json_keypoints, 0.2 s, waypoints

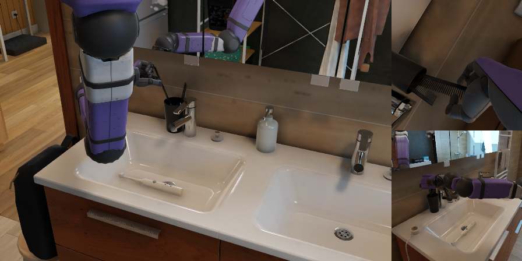R -219 592 1065, 70 68 -22, -70 71 -3, 8, tips 17 27 105, 18 67 105, 7 33 70, -8 28 65, -17 31 57. Base. Camera 437 -610 1626, -35 80 -49, 92 40 1
{"arm": {"points": [-302.6, 510.5, 1091.7, -209.1, 582.3, 1065.3, -228.5, 601.9, 1064.5], "thumb": [16.9, 27.2, 104.8], "index": [17.9, 66.7, 105.4], "middle": [6.9, 32.8, 70.4], "ring": [-8.1, 28.4, 64.6], "little": [-16.9, 30.7, 57.0]}, "base": [0.0, 0.0, 0.000]}

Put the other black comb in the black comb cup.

{"arm": {"points": [-286.2, 526.3, 1090.5, -199.8, 596.9, 1045.3, -213.9, 611.0, 1044.7], "thumb": [16.7, 36.1, 100.9], "index": [19.0, 56.9, 101.1], "middle": [6.9, 32.7, 70.2], "ring": [-8.2, 28.6, 63.9], "little": [-16.0, 30.9, 58.4]}, "base": [-0.2, 0.0, 0.000]}
